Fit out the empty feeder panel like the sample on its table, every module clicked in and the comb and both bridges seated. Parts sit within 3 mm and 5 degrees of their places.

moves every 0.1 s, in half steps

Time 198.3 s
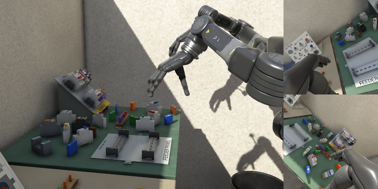C513 R549532578500600500400500496096t515488623i521606624m504606625r487607622l472604602e633500629 L521549468500600500600500504096t515512623i521394624m504394625r487393622l472396602e570525397

R501498497 L501498497
L501480497
L501454497
L501430497
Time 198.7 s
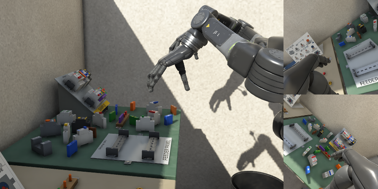C513 R549532578500600500400500496096t515488623i521606624m504606625r487607622l472604602e632500629 L521543468500600500600500504096t515512623i521394624m504394625r487393622l472396602e570523398

L502418499
L504412498
Re500500500 L501412497e504432509
L501416497e510428504
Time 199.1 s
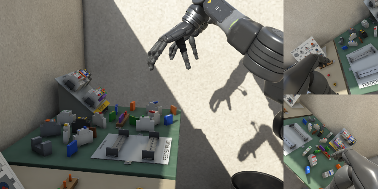C513 R549532578500600500400500496096t515488623i521606624m504606625r487607622l472604602e632500629 L521525468500600500600500504096t515512623i521394624m504394625r487393622l472396602e570512401

L501424497e516428502
L503446497e511448506
Le508476499
L501494497
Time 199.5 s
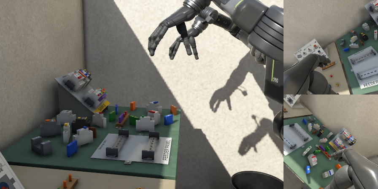C513 R550532578500600500400500496096t515488623i521606624m504606625r487607622l472604602e632500629 L522517468500600500600500504096t515512623i521394624m504394625r487393622l472396602e572501402

hold
hold
L501500497
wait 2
L502498495
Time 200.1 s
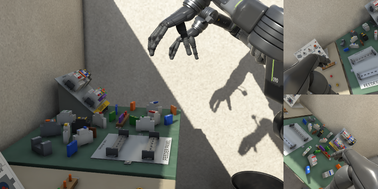C513 R549532578500600500400500496096t515488623i521606624m504606625r487607622l472604602e633500629 L521517468500600500600500504096t515512623i521394624m504394625r487393622l472396602e572501402

hold
hold
hold
B501500500
B507499500
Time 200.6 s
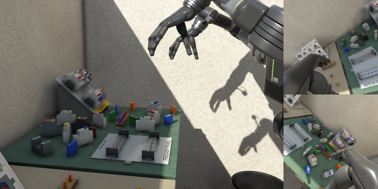C513 R549532578500600500400500496096t515488623i521606624m504606625r487607622l472604602e632500629 L522517468500600500600500504096t515512623i521394624m504394625r487393622l472396602e572501401

B517497500
B529495501
B539493501
B548491501
